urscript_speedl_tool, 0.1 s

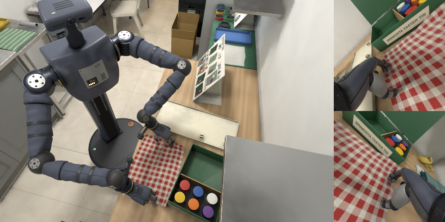R -107 984 219, 0 100 0, 96 0 -29, 60, tips 15 9 124, 24 85 125, 6 84 125, -10 40 66, -21 39 59. L -20 985 502, 0 100 0, -95 0 30, 60, tips 15 -9 124, 24 -84 126, 7 -84 125, -10 -40 66, -22 -39 59. Base. Camera 1002, 0 81 59, 100 0 0

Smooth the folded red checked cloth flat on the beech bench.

speedl(in_tool([0.007, -0.007, 0.009, 0.00, 0.00, 0.00]), a=5) # right
rq_move(96) # right
set_thumb([0.000, 0.000, 0.000]) # right
set_index([0.000, 0.000, 0.000]) # right
set_middle([0.000, 0.000, 0.000]) # right
set_ring([0.000, 0.000, 0.000]) # right
set_little([0.000, 0.000, 0.000]) # right
speedl(in_tool([0.000, 0.000, 0.000, 0.00, 0.00, 0.00]), a=5) # left
rq_move(96) # left
set_thumb([0.000, 0.000, 0.000]) # left
set_index([0.000, 0.000, 0.000]) # left
set_middle([0.000, 0.000, 0.000]) # left
set_ring([0.000, 0.000, 0.000]) # left
set_little([0.000, 0.000, 0.000]) # left
set_base([0.000, 0.000, 0.00])
